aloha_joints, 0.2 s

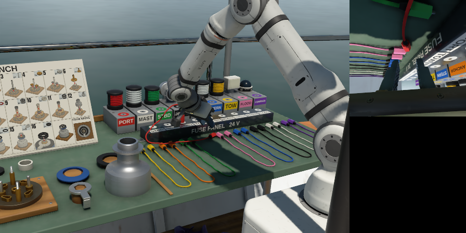R joints -16 40 104 118 -53 -48, 629 0 917, 24 -66 -71, 94 34 0, 28. Torso joints 497. Camera -517 771 1429, 82 -46 -34, -48 -88 3
[-0.279, 0.696, 1.809, 2.067, -0.930, -0.838, 0.26, 0.497]

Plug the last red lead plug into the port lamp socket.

[-0.259, 0.695, 1.817, 2.065, -0.889, -0.845, 0.26, 0.497]
